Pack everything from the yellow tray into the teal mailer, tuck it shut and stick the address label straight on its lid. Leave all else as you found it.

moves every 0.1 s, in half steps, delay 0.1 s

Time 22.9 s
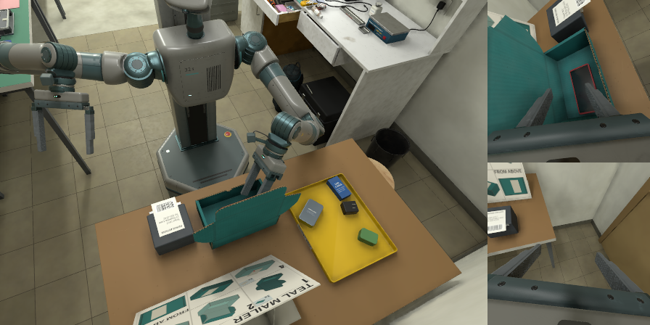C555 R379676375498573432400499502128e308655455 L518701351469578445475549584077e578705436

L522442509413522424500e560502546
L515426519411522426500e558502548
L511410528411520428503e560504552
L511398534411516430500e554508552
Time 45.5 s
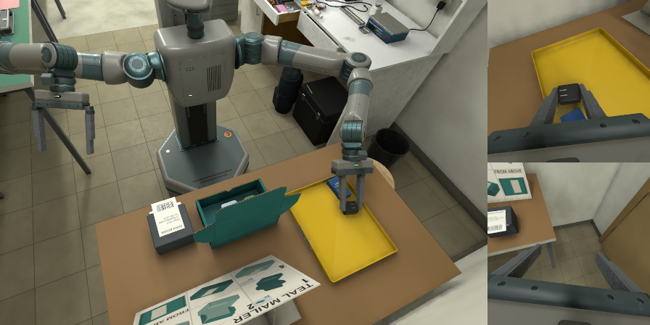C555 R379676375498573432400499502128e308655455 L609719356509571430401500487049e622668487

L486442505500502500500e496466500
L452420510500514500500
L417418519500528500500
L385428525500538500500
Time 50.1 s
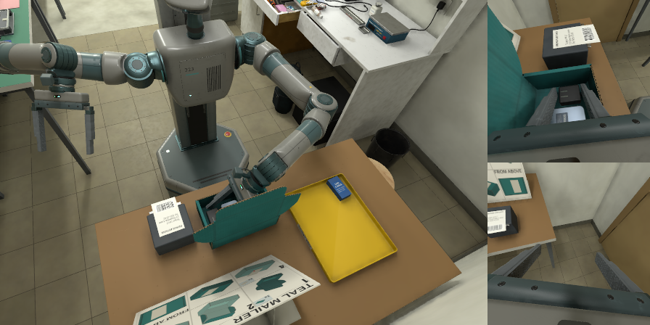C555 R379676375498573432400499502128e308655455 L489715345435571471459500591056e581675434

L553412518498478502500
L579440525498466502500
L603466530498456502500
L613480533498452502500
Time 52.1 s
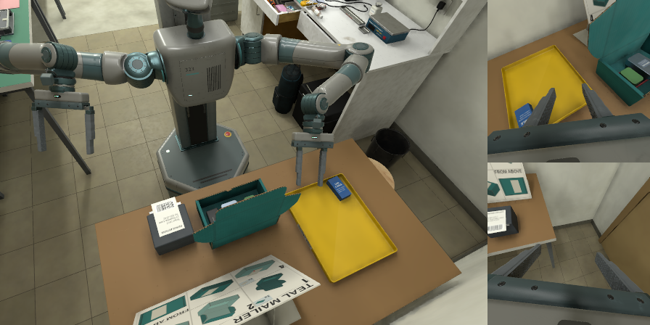C555 R379676375498573432400499502128e308655455 L572702370503566425400501497062e621658488

L624522543496450500500
L620520541498452500497
L606518538498456500500e511512530
L587514532498464500500
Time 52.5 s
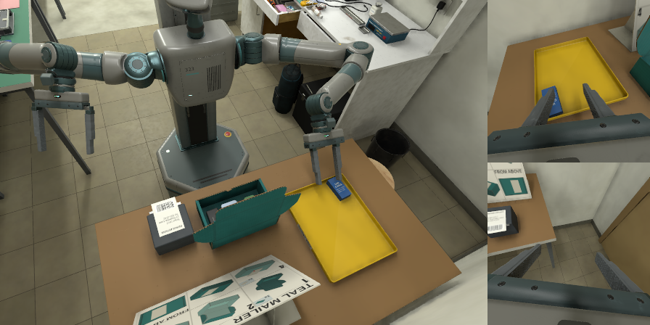C555 R379676375498573432400499502128e308655455 L591706376523565427405500470064e624661495

L557508522498476500500
L529504513
hold
hold
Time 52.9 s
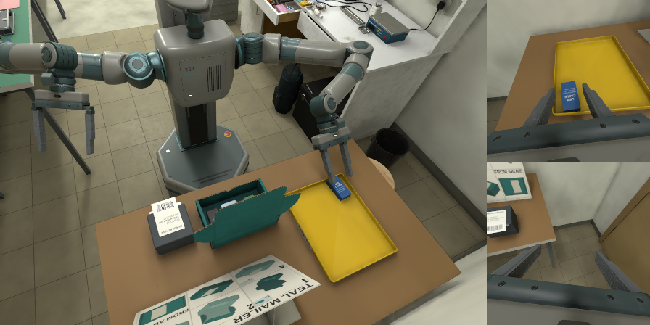C555 R379676375498573432400499502128e308655455 L602708380534564431410500455064e625662498

hold
L502518496502498500495
L505536488502496500493
L507548484
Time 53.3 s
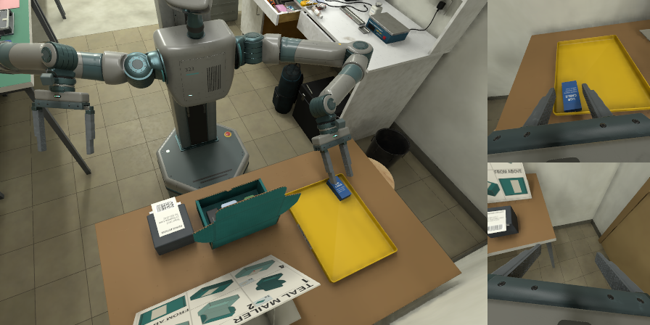C555 R379676375498573432400499502128e308655455 L602709380535564432411500454057e625663498

L507548484500496500500
L505544486
L504538490
L504526494
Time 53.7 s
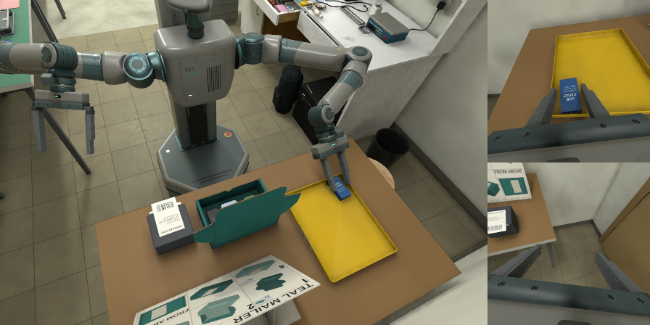C555 R379676375498573432400499502128e308655455 L604717377536565433412500453057e624666494

hold
L502504500
L500500502500500500475
L500498502
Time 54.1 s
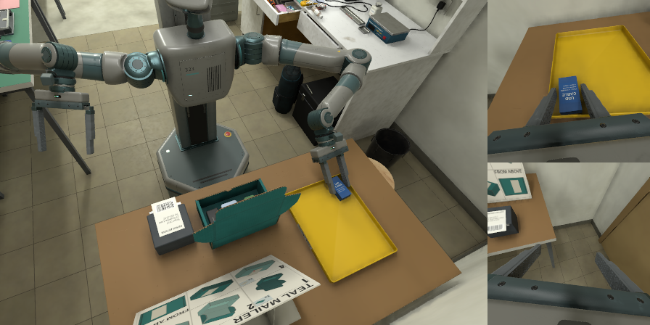C555 R379676375498573432400499502128e308655455 L604720376536564433412500452053e624668493

hold
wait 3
R516500491500490502493 L494468500e498478498
R535504479502478502482 L482442497
R554508462502466504500 L447428488
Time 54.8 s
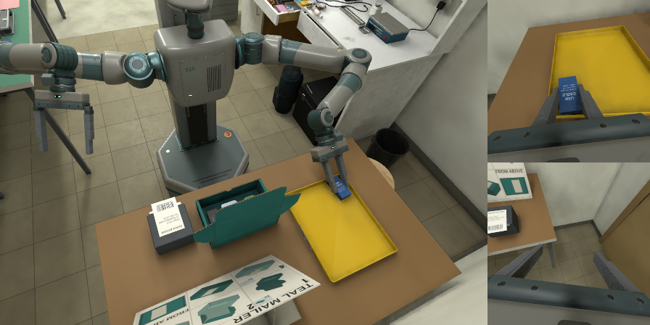C555 R381676374499573432400499499110e308655454 L604718376536564433412500453043e624668493

R566510451504456506489 L409436480500502500500
R576510447504452506500 L381450475e462458415
R580510445504450506490 L367458471500504500500
R580510447504450506500 L361462474
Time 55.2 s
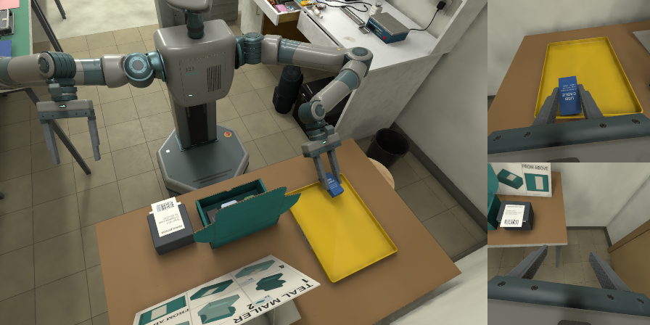C555 R391678367513575435403496476089e310661442 L590708373536564432412500453043e621662486

R580510447504448506489 L359462474500504500500
R580510449504448506500 L359458476e432460397
R580510449504450506489 L359458476500504500500e424458399
R580510451502450506500 L361460476500504500500e418458401
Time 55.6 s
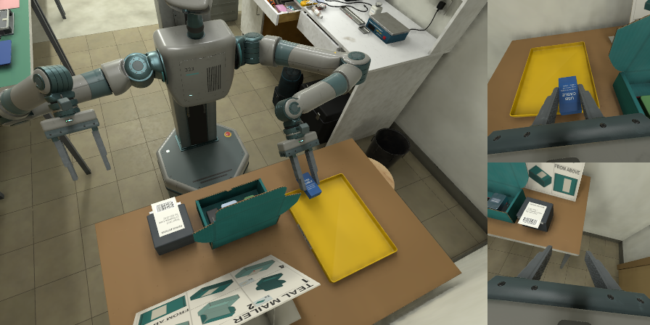C555 R404680358528578444414494450067e320678419 L568702368535565432411500455043e612656469

R580510451502450506490 L361464472e410464402
R580510451502450506500e567528423 L360472464498504500500e404470402
R580510451504450506489e565516431 L362480456e396478402
R578508451502450506500 L364492448498504500500e392488406
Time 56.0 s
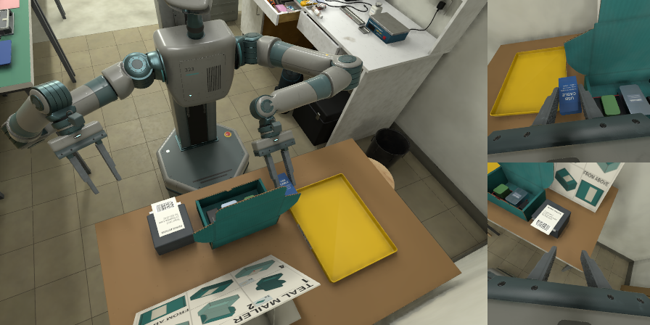C555 R416682350539580455431493428046e332687403 L545697362533564431410500456043e598649453

R576508453502450506494 L369500439e386498409
R566508459502456504500e564506445 L371508433500504500500e386508415
R555506466502464504500e546494460 L377514431498504502500e387512423
R535502481500478502500e525488479 L391514438498504502500e399516436
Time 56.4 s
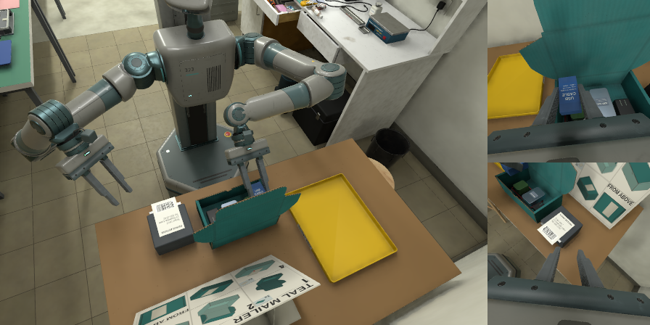C555 R428684342547583469453493412040e343689393 L525698352533565431409501458043e580647438

L412512450498504500500
L443506466
hold
R502498502500500500500
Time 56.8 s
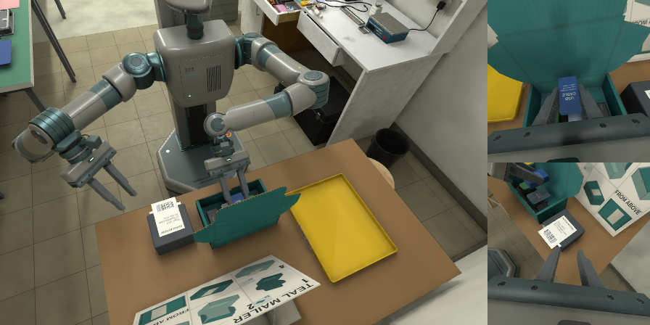C555 R431685340548583472459493409040e346687390 L511700344532564430409501459043e566649429

hold
hold
hold
R500496502
L500502504
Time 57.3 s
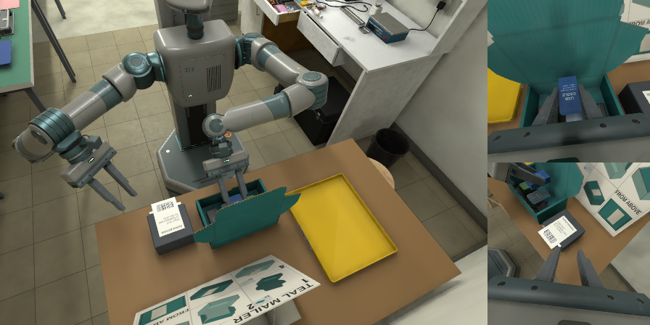C555 R431685340548583472459493409040e346687390 L510700343531564430409500459043e565649429

L502522504
L502544504
L502552504
L502548504
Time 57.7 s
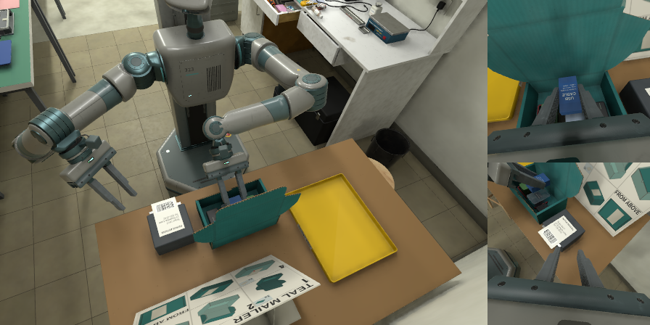C555 R431684340548583472459493409040e346687390 L510704343531564430409500459043e565651428

L502538504
L500532504500502500514
L500520502500500502508
hold
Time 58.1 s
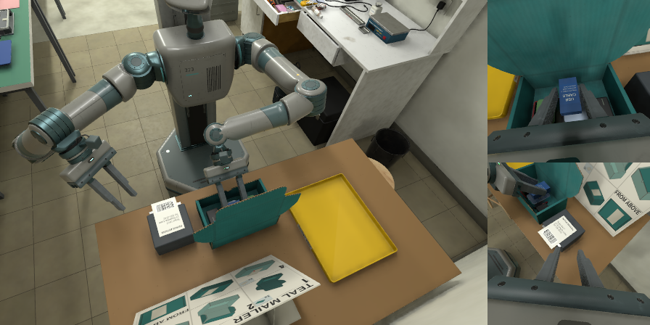C555 R431684340548583472459493409040e346687390 L510711343531564430408500460057e566656427

L502502502500500500500
hold
hold
hold
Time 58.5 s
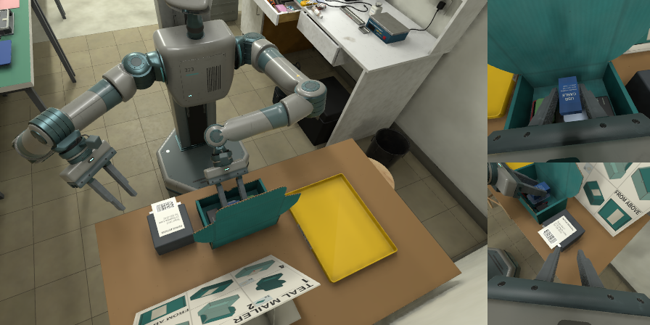C555 R431684340548583472459493409040e346687390 L510712343531564430408500460051e566657427

R510498498500494500500 L500468502
R518500491500488502500 L504440504500502500500
R525500485502482502500 L516420509502508500500e525454523
R529500483502480504500 L533420519504518500503e552450540
R535500479502478504500e539494472 L553440528508530498500
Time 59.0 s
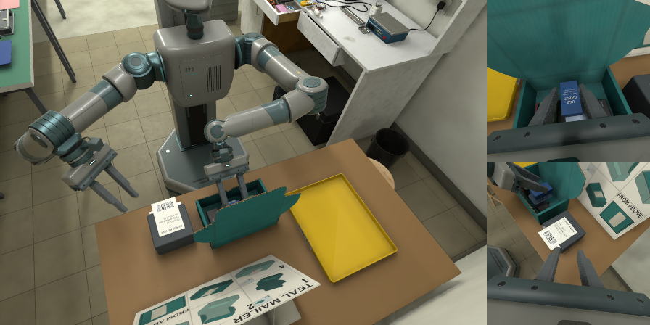C555 R433685338549583475464493407040e349687388 L511705343530564430408501461051e567653429

R541500476500476504500e539486472 L566460535510538498495
R543500474500474504500e541482472 L574478539510544496500
R543500474502472502500e547484470 L578486541512546496494
R543500472502472502500e549480470 L580492541512548496500
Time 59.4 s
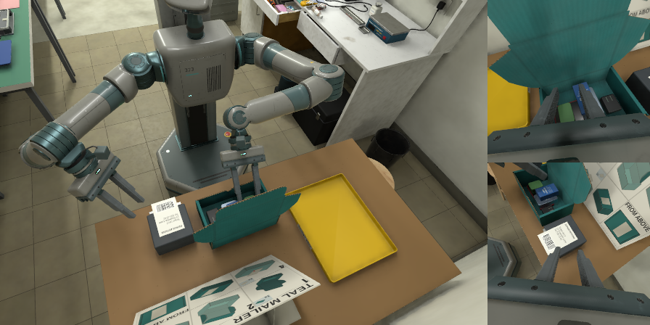C555 R439685334550585482477494403040e355685384 L520697348518567428402503478047e581648439

R541502472502472504500e551476470 L582494539512548496500
R541502472502472504500e551476472 L584494539512548496500
R541500474502472504500e553470472 L586494536512548496497
R541500474500472504500e557474472 L584492535512548498500
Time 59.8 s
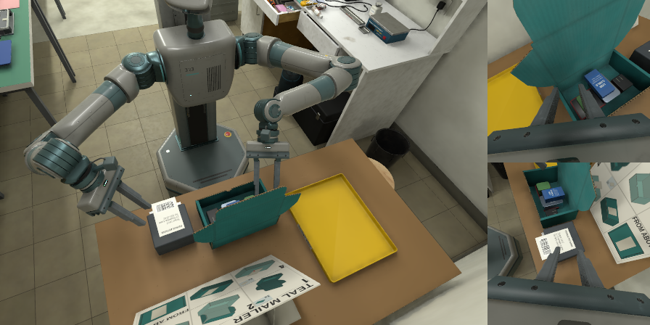C555 R445686330551586492493496400040e363682380 L533697354502572431400507505047e598649454

R541500474500472504500e557470474 L585492530512548498500e546518556
R541502472502472504500e557466476 L585492527512546498500e536518545
R541500472502474502500e557460478 L587490522512548496497e540528550
R535500475502476502500e557464480 L589488518510548496500e532526541
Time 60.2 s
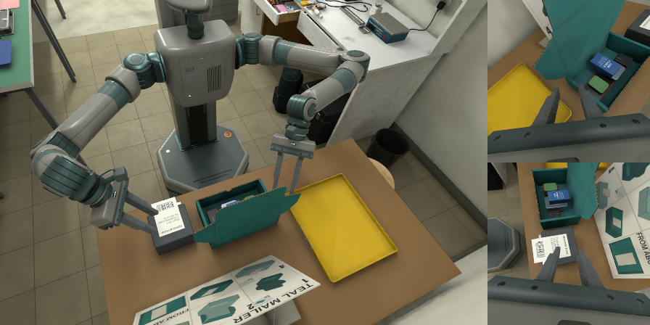C555 R452686325550587502509497400040e371677375 L546696359486577438405508531044e609652467

R531500479500478502500 L587486516510548496500e523530527
R527500483500480502500 L577486511508542496500e510520510
R521500487500484502500e545476486 L560488510508534498500
R516500491500490502500 L538492506
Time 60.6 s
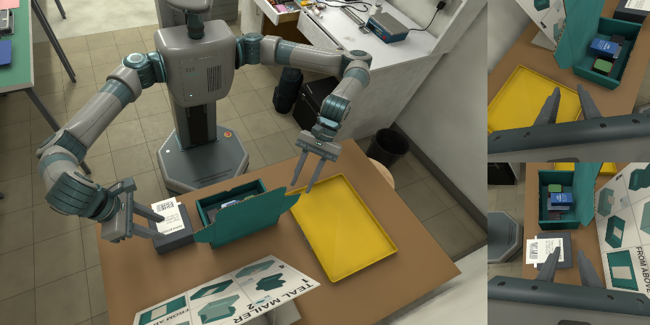C555 R457687321548587509522498402040e380672373 L560694361473581448416507554041e614656473

hold
R502496500 L506496504500504498500
hold
hold
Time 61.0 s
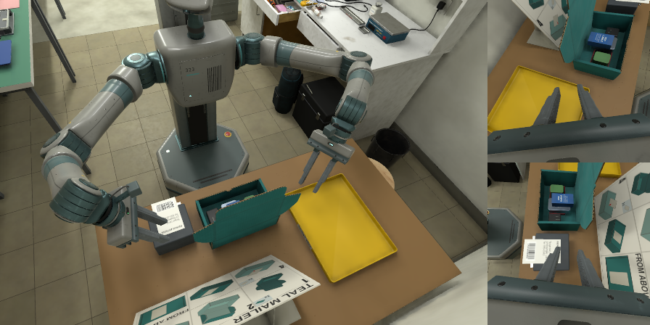C555 R459687320547588512526499403040e383669372 L565693362469582452422506562041e614656473

hold
hold
hold
R500496504
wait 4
B495499500
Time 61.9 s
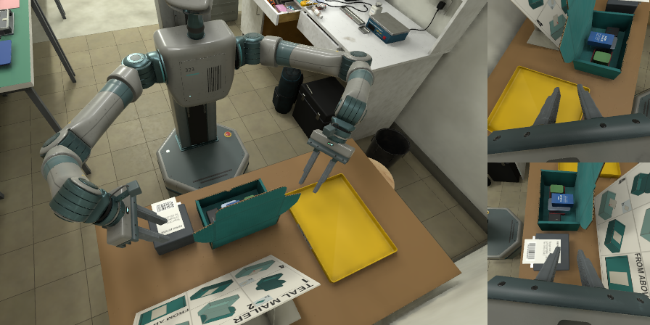C555 R459687320547588511526499403040e383669372 L565693362469582452422507562041e614656473

B490497500
B490497500
R496494504
hold
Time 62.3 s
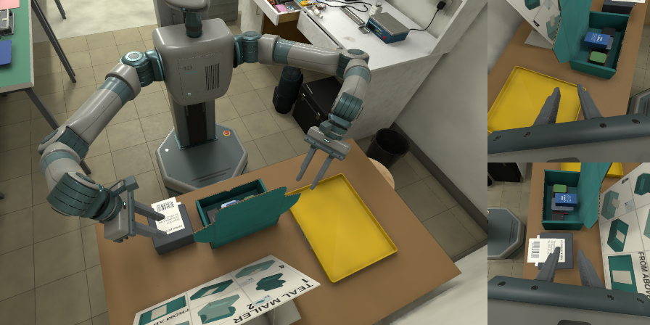C555 R457686323547588511526498403040e381669374 L562692365469582452422507562041e612656475

hold
hold
hold
hold
